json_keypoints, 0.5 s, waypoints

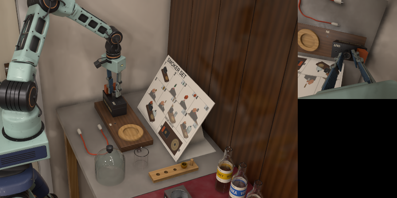R 475 283 132, 2 1 -100, -47 88 0, 33. Base. Camera -77 -1353 1261, 34 76 -56, 92 -38 3
{"arm": {"points": [472.9, 281.6, 252.1, 487.9, 259.2, 132.2, 462.9, 305.9, 132.1]}, "base": [0.0, 0.0, 0.000]}

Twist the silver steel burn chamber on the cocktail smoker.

{"arm": {"points": [471.4, 281.5, 267.3, 486.5, 258.1, 147.3, 460.0, 307.4, 147.4]}, "base": [-0.1, 0.0, 0.000]}
